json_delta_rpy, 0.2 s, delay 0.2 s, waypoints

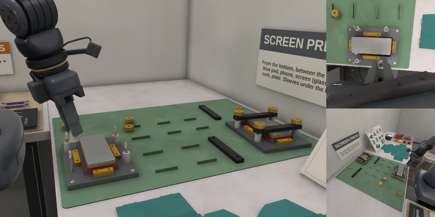R 278 -74 106, 24 9 -97, 32 -95 -1, 15. Base. Camera 236 -635 320, 37 88 -31, 92 -38 1

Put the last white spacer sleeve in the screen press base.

{"arm": {"position": {"x": -10.2, "y": -9.1, "z": -8.0}, "rotation": {"roll": -0.3, "pitch": 0.5, "yaw": 0.5}, "grip": 0.11}, "base": {"forward": 0.0, "left": 0.1, "turn_left": 0.0}}
